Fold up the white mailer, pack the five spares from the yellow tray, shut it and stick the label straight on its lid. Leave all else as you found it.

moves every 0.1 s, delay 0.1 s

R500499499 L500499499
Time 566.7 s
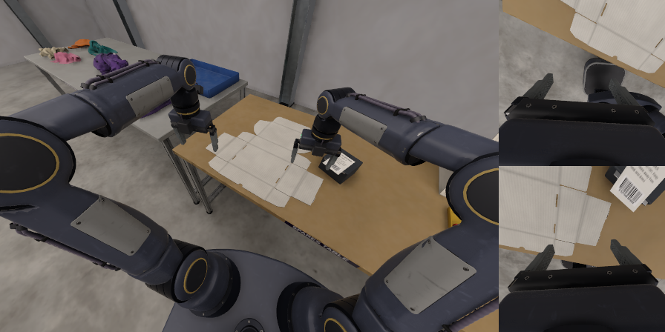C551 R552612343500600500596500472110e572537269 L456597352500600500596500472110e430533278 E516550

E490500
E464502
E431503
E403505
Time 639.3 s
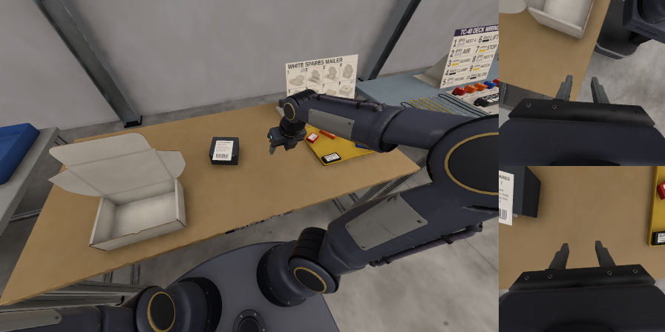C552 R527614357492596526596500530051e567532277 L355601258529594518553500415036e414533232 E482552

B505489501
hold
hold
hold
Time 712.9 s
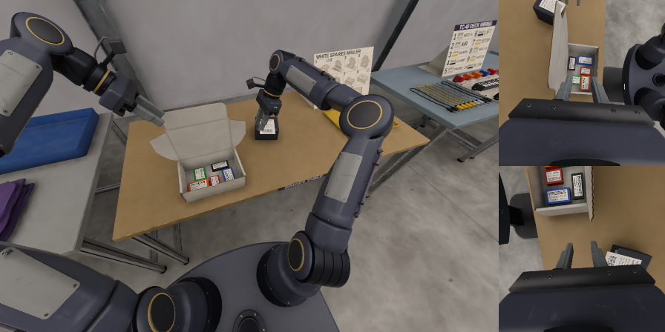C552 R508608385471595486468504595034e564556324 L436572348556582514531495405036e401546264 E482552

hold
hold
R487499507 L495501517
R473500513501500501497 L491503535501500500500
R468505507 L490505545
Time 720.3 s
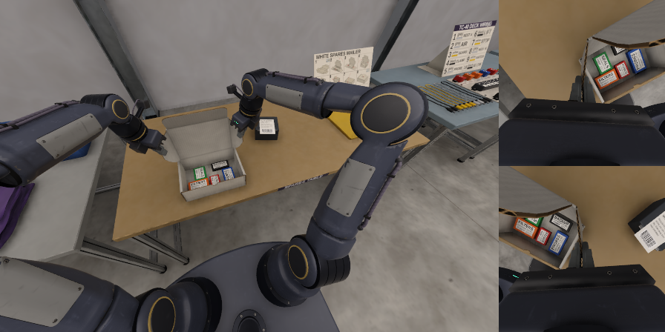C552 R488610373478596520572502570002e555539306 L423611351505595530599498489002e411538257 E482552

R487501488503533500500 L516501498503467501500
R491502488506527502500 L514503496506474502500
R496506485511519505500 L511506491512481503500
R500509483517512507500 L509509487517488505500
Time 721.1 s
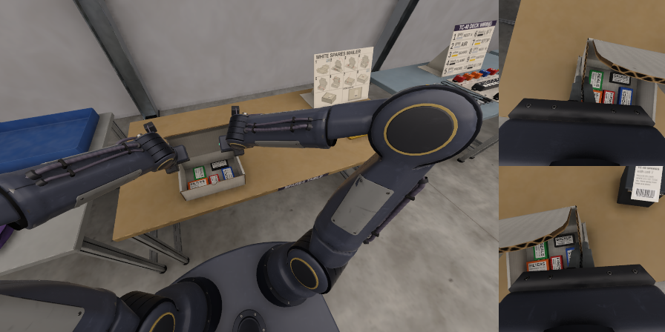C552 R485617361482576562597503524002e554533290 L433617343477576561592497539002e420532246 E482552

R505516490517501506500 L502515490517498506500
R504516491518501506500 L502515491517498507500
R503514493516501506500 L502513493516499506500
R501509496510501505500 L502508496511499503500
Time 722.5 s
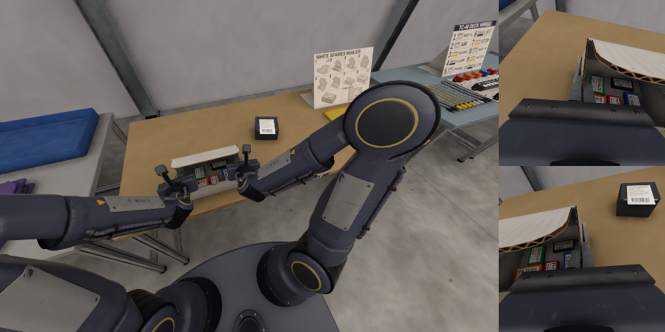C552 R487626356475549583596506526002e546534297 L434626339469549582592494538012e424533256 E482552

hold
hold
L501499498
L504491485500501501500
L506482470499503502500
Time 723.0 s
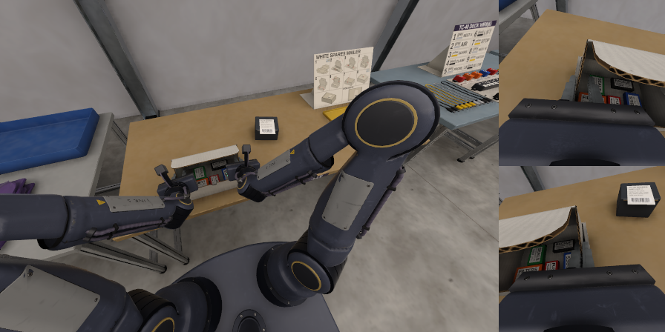C552 R486626356475549583596506526002e546534297 L435625338469549582592494538022e424532253 E482552

L496483468494504500500
L482490476488503496500
L474495482486502494500
L475493484486503494505
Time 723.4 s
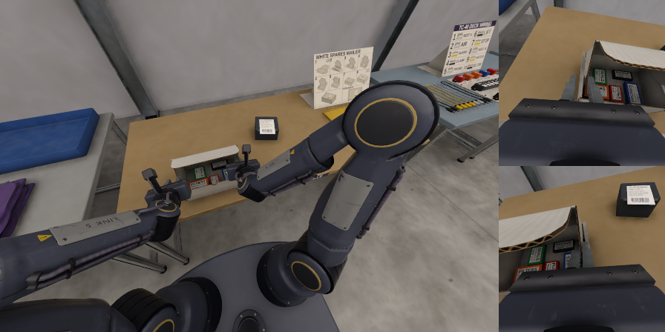C552 R486626356475549583596506526002e546534297 L431620326474559577594496535022e417532229 E482552

L485485487488503496500
L496478489490502497500
L501477489490501498500
L502476489489501498500
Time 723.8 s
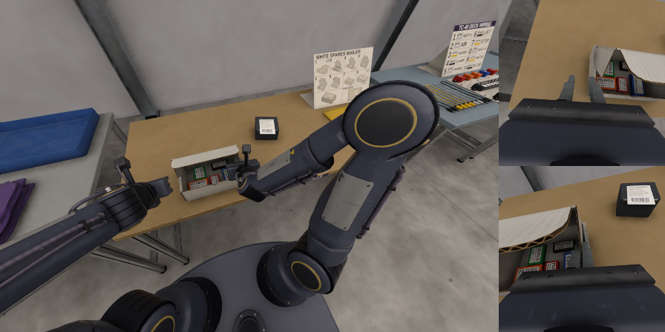C552 R486626356475549583596506526002e546534297 L425613321480572567594496532027e414536215 E482552

L509468490488500497503
L522455491486499497500
L539454497487495495500
L554468508491489492500
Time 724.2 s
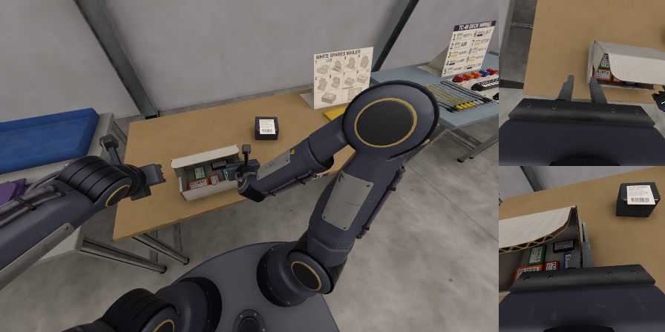C552 R487626356475549583596506526002e546534297 L431597317484583553594497534030e413536216 E482552

L562485519496483490500
L566495525499480489500
L567499527500480489500e532490556
L566500527501480489500
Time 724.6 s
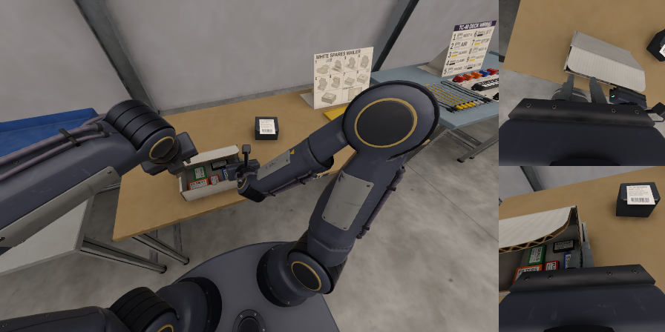C552 R486626356475549583596505526002e546534297 L458591326485589543581486557030e423530240 E482552

L557505526501482490500
L545514526501486492500
L527518520501491495500
L510516512501496497500
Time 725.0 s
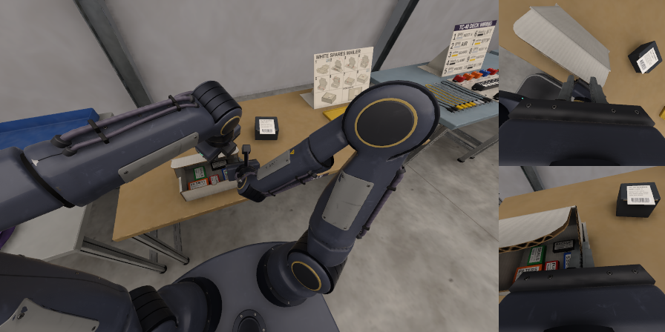C552 R486626356475549583596505526002e546534297 L480595337486591540563477574030e437531257 E482552

R500499499500500500520 L500510505
L498504501
R500500498500500501500
hold
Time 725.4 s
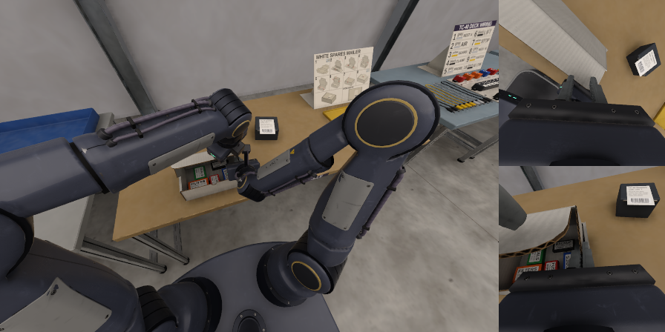C552 R487626356475549583596505526002e546534297 L481598339487591540561476576030e438531258 E482552

hold
hold
R502494491
R507485478501499499500
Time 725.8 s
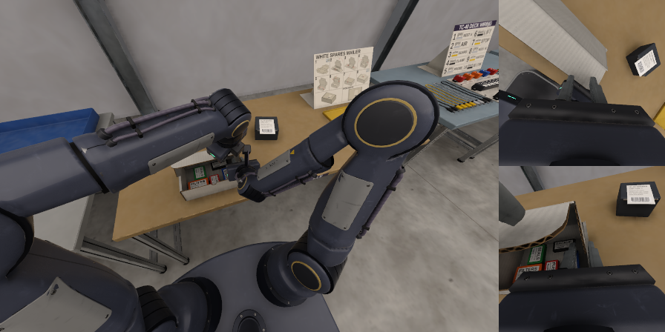C552 R487626356475549583596506526022e547533296 L481598339487591540561475575030e438531258 E482552

R520480476498498499500
R536483487493497502500
R540490500490497503509
R530496507490497502500
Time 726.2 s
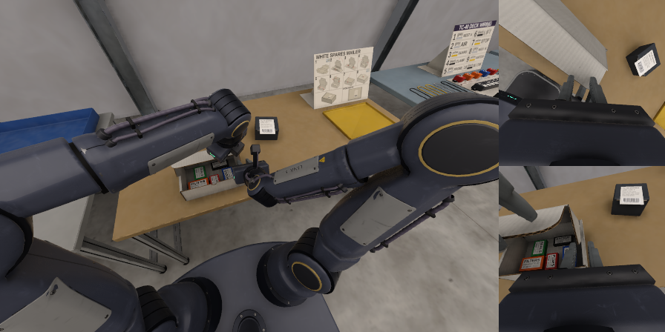C552 R497619349471554579595509529022e566533276 L481598339487591540561475575030e437531258 E482552

R522499510490498501500
R520500511490498500500
R518500513491498500540
R509501515492499498500
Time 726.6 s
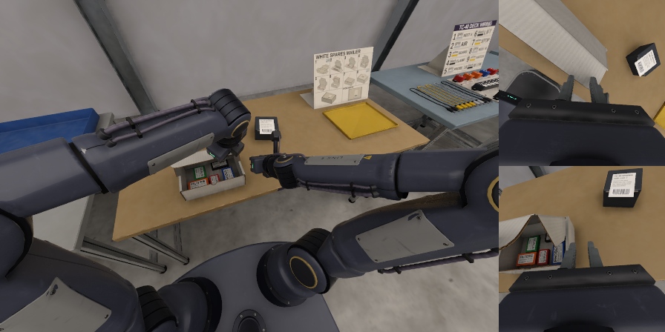C552 R507619354468564569594515530022e570534269 L481598339487591540561475575030e437531258 E482552

R501503518491499496500
R497505518490499495500
R496506518490499495500
R496506517490499494500
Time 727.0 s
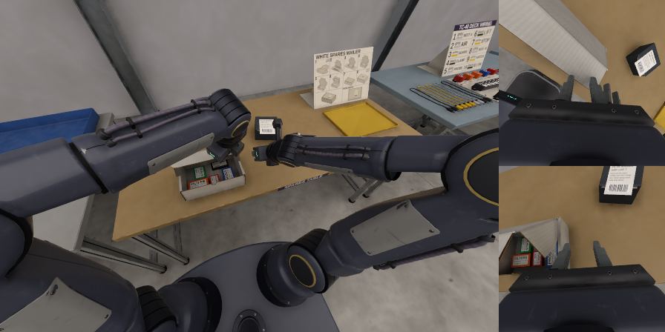C552 R508620362471575560595514529058e565533278 L481598339487591540561475575030e437531258 E482552

R496506521489498493531
R493509534482498490500e477507551
R490512545477498488534e470516570
R489513545476497488500e467524571
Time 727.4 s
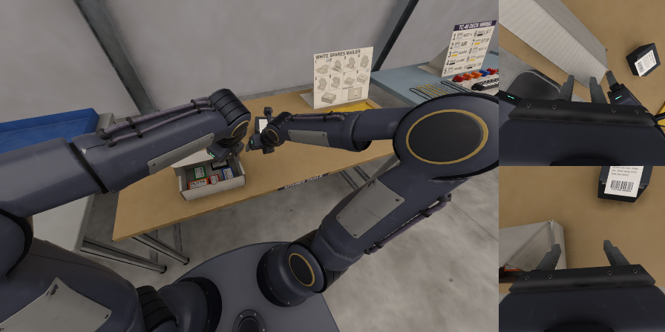C552 R506624375480589540595509529098e556536299 L481598339487590540561475575030e437531258 E482552

R490510542478497488500
R488512536481498489500
R482518530482499490500
R478524517487499492500
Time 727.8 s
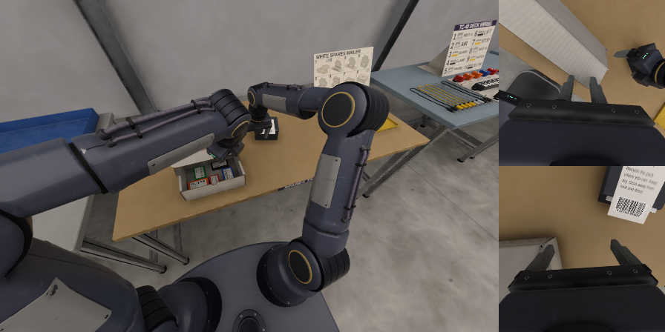C552 R501630391495600508595503531110e540551325 L481598339487591540561475575030e437531257 E482552

R475528499494499496500
R480523487
R489515482
R496507486
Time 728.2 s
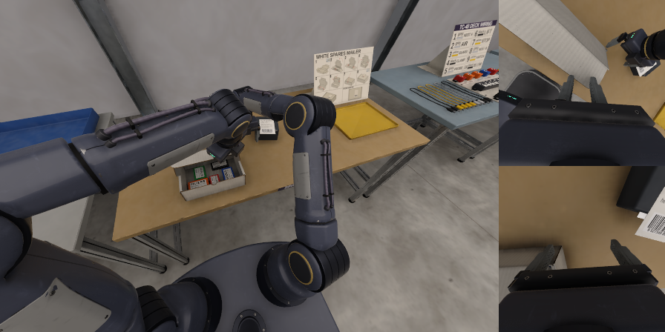C552 R492641391500600499595500532110e533556329 L481598339487591540561475575030e438531257 E482552

R499502493
hold
hold
L500505498500501500500
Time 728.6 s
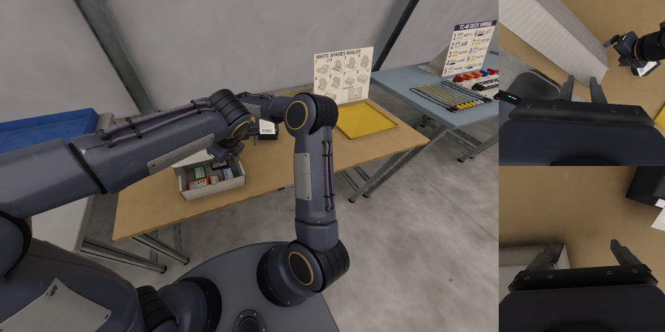C552 R491643388500600500595500531110e533555328 L481598339487591540561476575030e438531257 E482552

L501511497
L501517497
L501521497
L500524497
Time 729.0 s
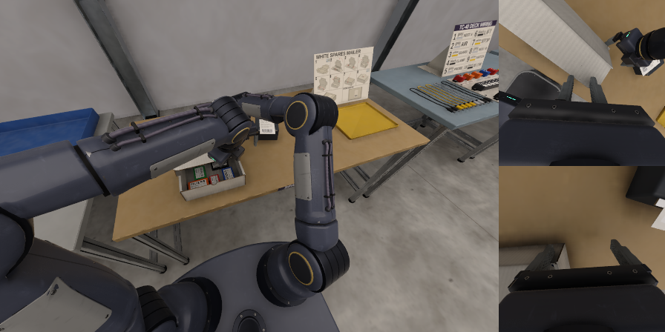C552 R492643388500600500595500531110e533555328 L481604338487591540562476575030e438531258 E482552

L500524499
L499522501
L499518501
L499516502
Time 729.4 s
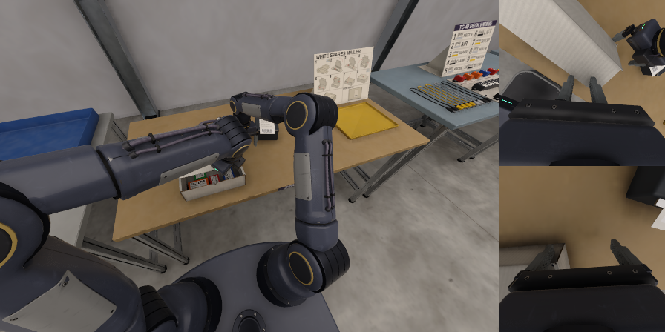C552 R491643388500600500595500531110e533555328 L481613338487591540562476575030e440532260 E482552

L499515503
L498514504
L498514504
L498513503
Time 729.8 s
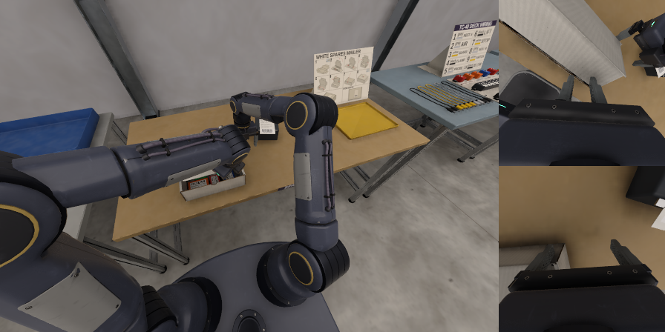C552 R491643388500600500595500531110e533555328 L481619339487590541562475575030e441533263 E482552

L499511502
L499512500
L500515498
L501516495
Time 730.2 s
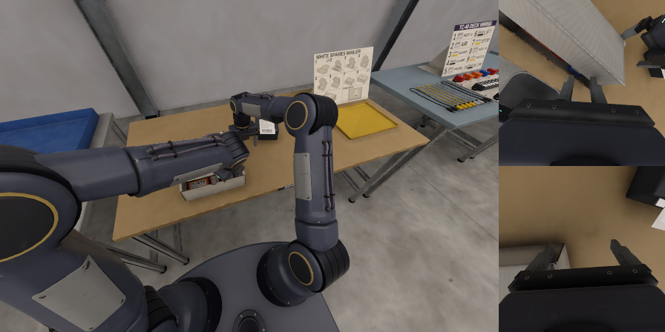C552 R491643388500600500595500531110e533555328 L481624340487591541562475575030e443533265 E482552

L501517493
L502517493
L502516494
L501513494
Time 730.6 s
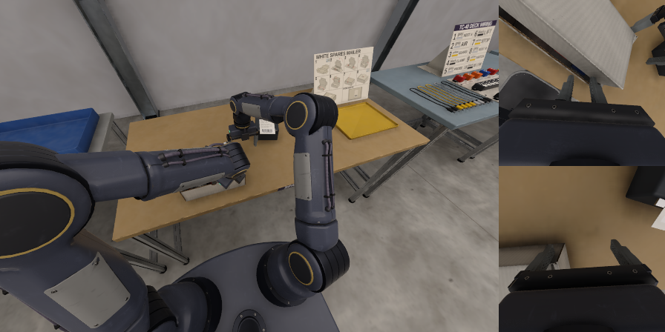C552 R491643388500600499595500531110e533555328 L482631337487591540562475575030e445534266 E482552

L501509495
L500505497
hold
hold
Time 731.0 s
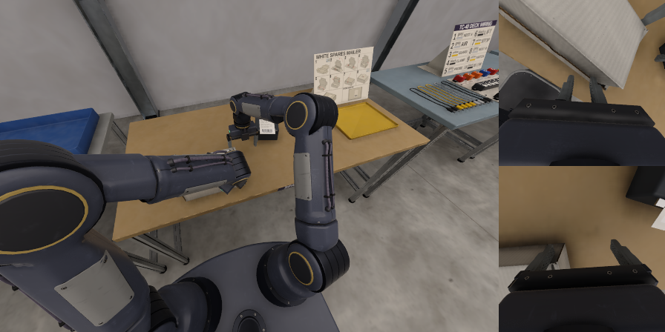C552 R491643388500600499595500531110e533555328 L482635335487591540562475574030e447534267 E482552

hold
L497486494494506500500
L493473489487513500500
L488464489482519499500
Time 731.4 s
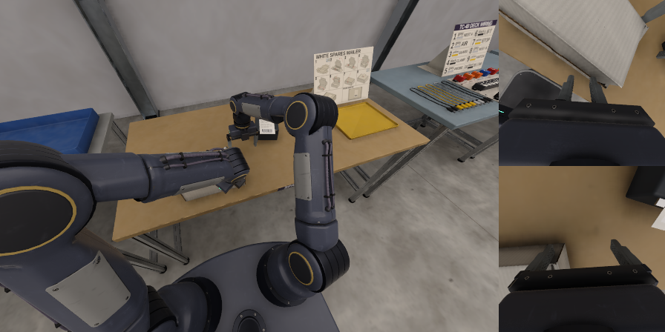C552 R491643388500600499595500532110e533555328 L481629333491594533569482570030e440533265 E482552

L485464494480521499500
L483469507482519499500
L482479520486515499500
L485498527491509500500
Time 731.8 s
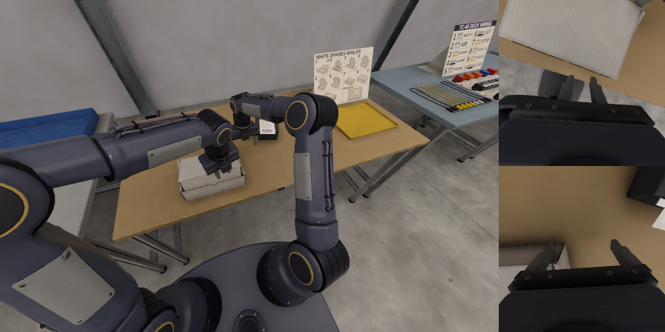C552 R491643388500600500595500532110e533555328 L474617336498600509586497552030e431536269 E482552

R502497501 L490516524497503500500
R513485508500501500500 L496524512
R525472514501503501468 L499524499
R531466514507506505500 L501523494
